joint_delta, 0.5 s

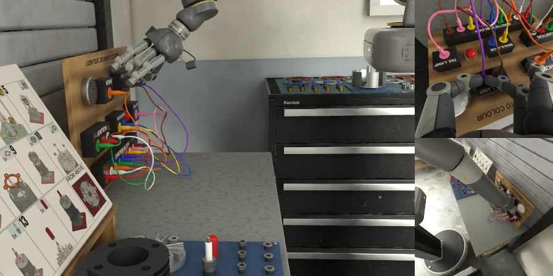R joints 29 44 15 102 -95 -26 6, 760 -67 254, 62 34 -71, -10 93 36, 2, tips 0 -14 159, 30 97 176, 0 11 161, -30 95 176. Torso joints 902. Base. Camera 275 1131 411, 22 -94 -24, -97 -22 -3

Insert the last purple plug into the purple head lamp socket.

R489509493482486497521498t500524482i500500500m500463467r500500500 B500500500
